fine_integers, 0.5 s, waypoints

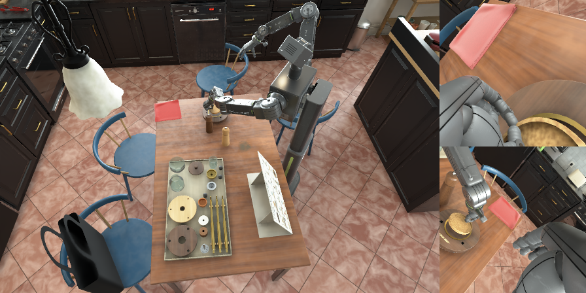R 462 -261 393, 0 0 -100, 71 71 0, 81, tips 13 -10 103, 18 89 104, 3 90 105, -11 90 102, -24 88 86. L 598 35 55, -18 -11 -98, -86 -47 21, 0, tips 14 -33 90, 16 -44 92, 5 -38 52, -9 -36 47, -18 -35 43. Base. Camera -218 1164 1516, 31 -49 -81, -84 -54 0
46238,-26079,39266,-12045,-29014,-8,8060,1255,-1038,10328,1773,8902,10426,332,8964,10527,-1053,8994,10217,-2366,8786,8575,59824,3470,5504,25385,-15073,-1516,0,1398,-3259,8996,1581,-4407,9205,540,-3769,5230,-863,-3565,4725,-1822,-3499,4291,0,0,0

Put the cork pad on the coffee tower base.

46243,-26112,39258,-12044,-29011,-13,8060,1252,-1034,10329,1776,8898,10428,329,8961,10529,-1056,8989,10218,-2367,8783,8577,60242,3562,4606,26901,-15995,115,36,1547,-4123,8565,1776,-3565,8620,541,-3772,5224,-894,-3507,4703,-1787,-3499,4280,3,-22,-3
